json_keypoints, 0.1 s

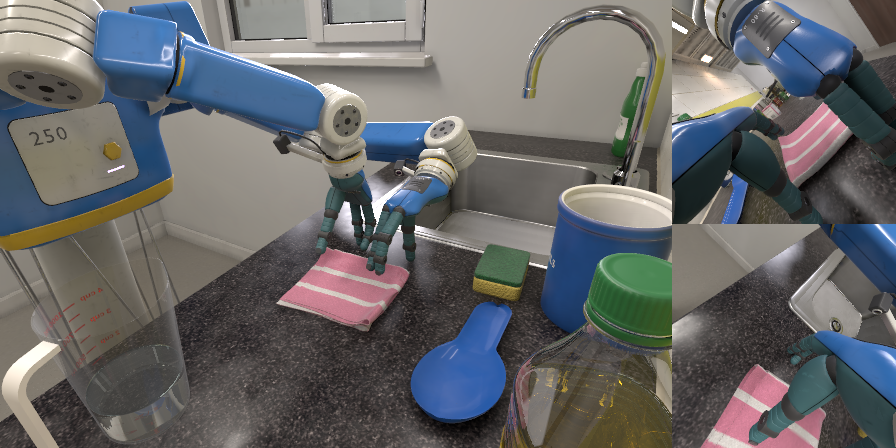R 474 222 35, 4 -40 -91, -7 91 -41, 96, tips 15 -12 123, 21 116 120, 5 105 123. L 569 230 35, 4 -41 -91, -7 91 -41, 96, tips 15 21 119, 21 -104 125, 4 -107 125. Camera 865 -225 384, -59 66 -46, 76 64 -6
{"right": {"points": [469.4, 270.8, 145.0, 478.6, 169.6, 58.8, 470.0, 275.3, 11.8], "thumb": [15.3, -12.0, 123.1], "index": [20.9, 116.1, 119.6], "middle": [4.7, 104.8, 123.4]}, "left": {"points": [564.2, 278.9, 144.6, 564.9, 282.2, 11.3, 573.3, 176.9, 59.2], "thumb": [15.4, 21.3, 119.2], "index": [20.9, -104.1, 124.8], "middle": [4.4, -106.6, 125.0]}}

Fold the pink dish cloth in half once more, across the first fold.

{"right": {"points": [470.2, 274.9, 136.5, 479.0, 171.7, 52.5, 469.8, 276.3, 3.2], "thumb": [15.4, -12.1, 123.3], "index": [20.9, 108.9, 123.2], "middle": [3.7, 122.0, 119.9]}, "left": {"points": [565.8, 284.1, 135.8, 565.9, 285.2, 2.5, 574.5, 180.7, 52.2], "thumb": [16.4, 23.3, 118.2], "index": [21.4, -105.0, 124.5], "middle": [4.4, -106.7, 124.9]}}
